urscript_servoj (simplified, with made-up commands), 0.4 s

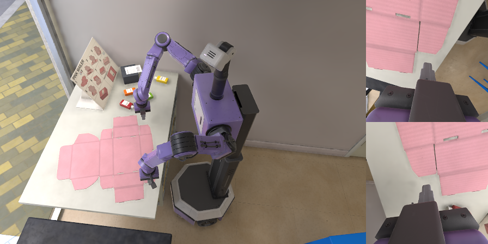R joints 118 51 41 121 -69 -69 -10, 417 -221 58, 0 0 -100, 100 1 0, 0. L joints 138 18 12 121 -43 -33 -37, 417 227 58, 0 1 -100, -100 1 0, 0. Torso joints 832. Base. Camera 409 857 1394, -14 -60 -79, -98 17 5
right: servoj([2.0629, 0.8891, 0.7071, 2.1102, -1.2047, -1.1961, -0.1703])
right: rq_move(255)
left: servoj([2.4096, 0.3124, 0.2083, 2.1100, -0.7462, -0.5724, -0.6511])
left: rq_move(255)
set_torso([0.832])
set_base([0.000, 0.000, 0.0000])

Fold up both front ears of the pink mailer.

right: servoj([2.0351, 0.8729, 0.7001, 2.0913, -1.2301, -1.1662, -0.1491])
left: servoj([2.3744, 0.2961, 0.2003, 2.0945, -0.7638, -0.5284, -0.6400])
